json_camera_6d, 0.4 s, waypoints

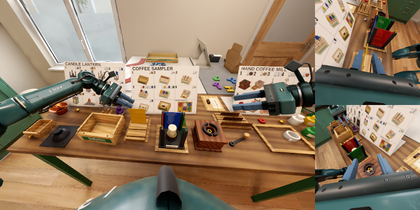R 291 -10 382, -71 12 70, 53 -55 64, 55. L -132 -8 516, 82 48 32, -7 63 -77, 26. Base. Camera 501, 0 -76 -65
{"right": {"position": [0.291, -0.010, 0.382], "rotation": [-0.463, -0.823, -0.328, 0.534, -0.554, 0.639], "gripper": 0.055}, "left": {"position": [-0.132, -0.008, 0.516], "rotation": [0.570, -0.611, -0.550, -0.069, 0.631, -0.773], "gripper": 0.026}, "base": [0.000, 0.000, 0.000]}

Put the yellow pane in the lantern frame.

{"right": {"position": [0.291, -0.010, 0.382], "rotation": [-0.463, -0.823, -0.328, 0.534, -0.554, 0.639], "gripper": 0.055}, "left": {"position": [-0.093, 0.027, 0.541], "rotation": [0.571, -0.611, -0.549, -0.070, 0.630, -0.773], "gripper": 0.026}, "base": [0.000, 0.000, 0.000]}
